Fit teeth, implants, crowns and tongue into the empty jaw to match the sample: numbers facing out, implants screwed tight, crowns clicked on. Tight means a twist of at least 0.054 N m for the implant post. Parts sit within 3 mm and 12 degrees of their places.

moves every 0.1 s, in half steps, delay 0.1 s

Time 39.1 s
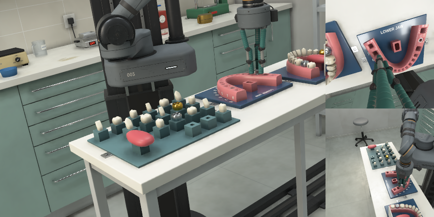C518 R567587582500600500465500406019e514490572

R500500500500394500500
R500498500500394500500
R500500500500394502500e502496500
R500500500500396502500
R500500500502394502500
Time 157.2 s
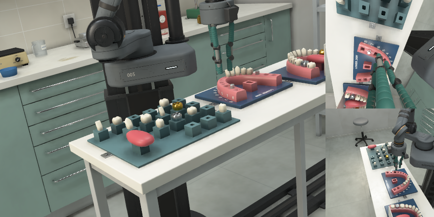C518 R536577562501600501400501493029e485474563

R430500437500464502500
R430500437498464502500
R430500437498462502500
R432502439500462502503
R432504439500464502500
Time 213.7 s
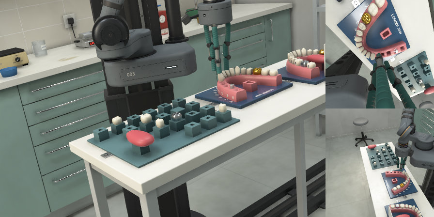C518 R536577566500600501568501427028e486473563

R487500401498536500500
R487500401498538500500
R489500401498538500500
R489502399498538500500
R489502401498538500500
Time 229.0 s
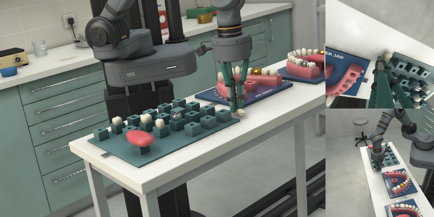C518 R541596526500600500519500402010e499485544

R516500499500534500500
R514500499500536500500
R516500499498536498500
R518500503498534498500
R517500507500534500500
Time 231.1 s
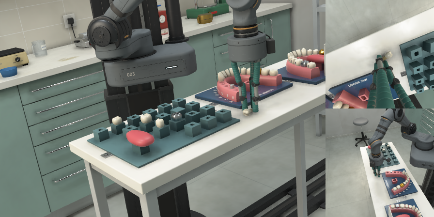C518 R552598529500600500447500415019e507489545

hold
R500478500
R500456500
R500444500
R500442498500500500504
R497458492506502498500
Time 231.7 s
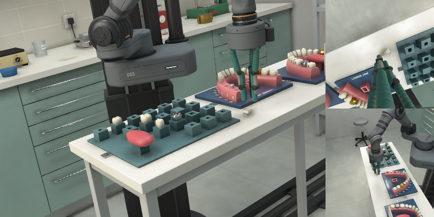C518 R552587529501600500447501415019e503484546

R493478488516504495511
R486490477525504488500
R482496471531504484509
R480500467533506484500
R482500469531506484510
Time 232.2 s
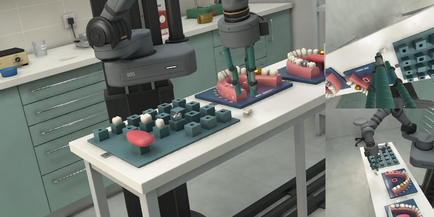C518 R548583523512597522445525420038e496485536

R484504471527504484500
R486508475521504489500
R491514487512502493500
R498516496504500498500
R500512502
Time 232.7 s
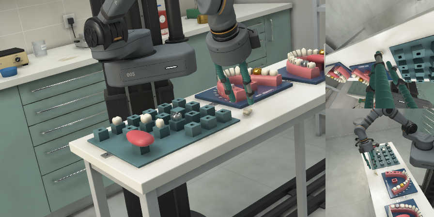C518 R545586517521590537446542427044e493490526

R500506500
R500504500
hold
hold
hold
R498504500509496491497
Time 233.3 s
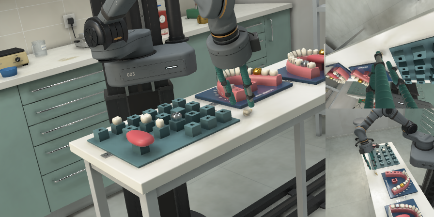C518 R545587517521591537446542427044e493491526

R498506502521492483494
R500508500524492476500
R502512502522492476497
R505518508515494485500
R507522512507498491500
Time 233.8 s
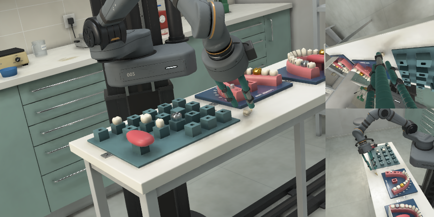C518 R545589518531580552459561432035e491498518

R509524513
R507522516
R507520514
R505516512
R504508506
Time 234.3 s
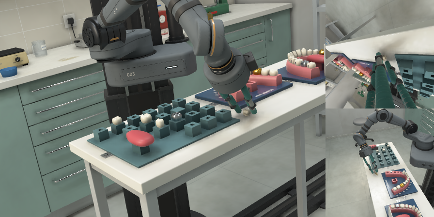C518 R547595521533577555462564434035e493502516

hold
hold
R500502500500500500487
hold
hold
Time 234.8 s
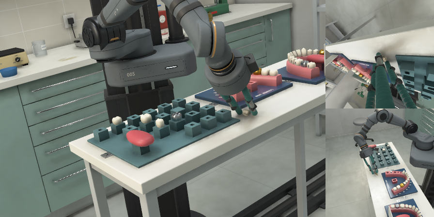C518 R547596522533577555461564434031e493502517

hold
R500500500
hold
R500500500500500500496
hold
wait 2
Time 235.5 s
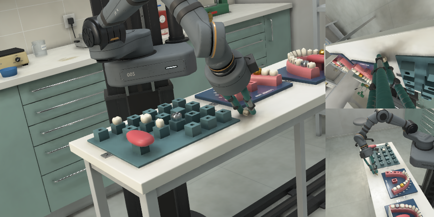C518 R547596522533577555462564434022e493502517

hold
R500500500500500500506
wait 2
R500498500
R500494500
R500478500e492494507
R500456500
R500442500
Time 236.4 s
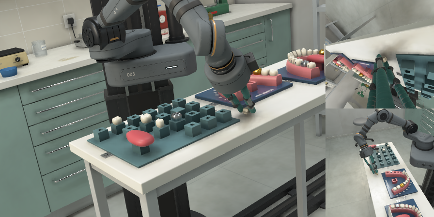C518 R547594522533577555461564434022e493502517

R500446500
R502462500
R500484502
hold
R500500500
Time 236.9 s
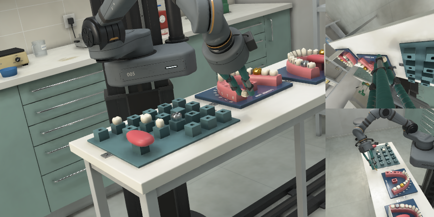C518 R547583522533577555461564434022e490496520

hold
hold
hold
R498496498489502511500
R496492496477504522500
R494490498472504528500
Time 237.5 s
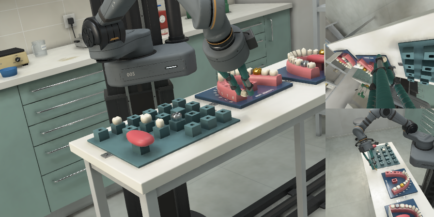C518 R547582522530581550457558431022e490494521

R492492497472504528500
R489496493472504526500
R485496493472504524500
R483496493472504524500
R485498493472504526500
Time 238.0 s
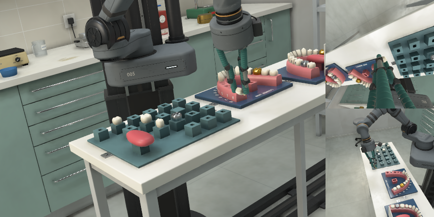C518 R544580520510596525444527422022e494485533

R485498493470504526500
R486500495470506526500
R484498495470506524500
R483500493470504524500
R485500491469504522500
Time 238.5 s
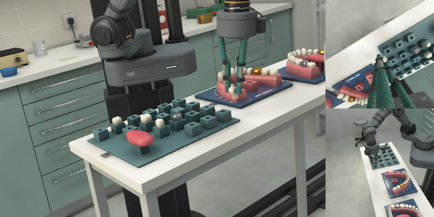C518 R540580519488599498437491423022e500482542

R485498493469506522500
R484498495470506524500
R484500495470504524500
R485500493467504522500
R485500493467504520500
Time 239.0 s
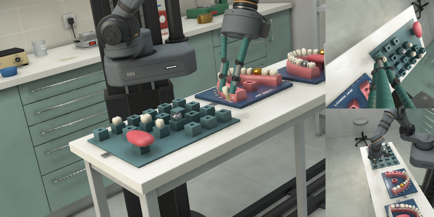C518 R536580517468590472439457433022e509483549

R484502495473504518500
R486504497481502513500
R492510497490500507500
R496514498496500502500
R498512500
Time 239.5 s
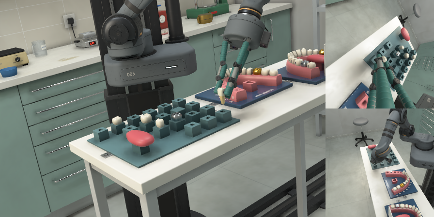C518 R533582516457579457444439445022e518488554

R500508502
hold
hold
hold
R500512504511500507500e513520489
R500524506517500513500e527526484
